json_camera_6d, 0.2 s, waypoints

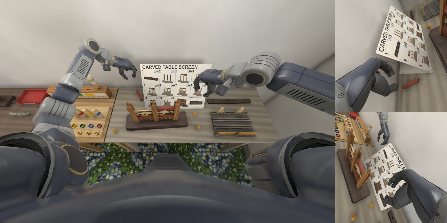R 154 -94 513, -4 43 90, -63 -71 32, 30, tips 15 24 124, 24 69 125, 6 70 125, -10 40 66, -21 40 59. L -233 -215 691, 0 47 88, -87 43 -23, 25, tips 14 -27 125, 24 -67 125, 7 -67 126, -10 -40 66, -21 -40 59. Base. Head 0 62. Camera 713, 0 -47 -88
{"right": {"position": [0.154, -0.094, 0.513], "rotation": [-0.777, 0.554, -0.298, -0.628, -0.710, 0.318], "gripper": 0.030, "thumb": [0.015, 0.024, 0.124], "index": [0.024, 0.069, 0.125], "middle": [0.006, 0.070, 0.125], "ring": [-0.010, 0.040, 0.066], "little": [-0.021, 0.040, 0.059]}, "left": {"position": [-0.233, -0.215, 0.691], "rotation": [0.490, 0.769, -0.409, -0.872, 0.433, -0.230], "gripper": 0.025, "thumb": [0.014, -0.027, 0.125], "index": [0.024, -0.067, 0.125], "middle": [0.007, -0.067, 0.126], "ring": [-0.010, -0.040, 0.066], "little": [-0.021, -0.040, 0.059]}, "base": [0.000, 0.000, 0.000], "head": [0.000, 1.083]}

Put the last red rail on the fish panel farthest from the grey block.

{"right": {"position": [0.204, -0.101, 0.516], "rotation": [-0.667, 0.657, -0.351, -0.744, -0.619, 0.253], "gripper": 0.030, "thumb": [0.015, 0.024, 0.124], "index": [0.024, 0.070, 0.125], "middle": [0.006, 0.070, 0.125], "ring": [-0.010, 0.040, 0.066], "little": [-0.021, 0.039, 0.060]}, "left": {"position": [-0.232, -0.196, 0.728], "rotation": [0.491, 0.770, -0.407, -0.871, 0.433, -0.231], "gripper": 0.025, "thumb": [0.015, -0.027, 0.125], "index": [0.024, -0.067, 0.125], "middle": [0.007, -0.067, 0.126], "ring": [-0.010, -0.040, 0.066], "little": [-0.021, -0.039, 0.059]}, "base": [0.000, 0.000, 0.000], "head": [-0.001, 1.082]}
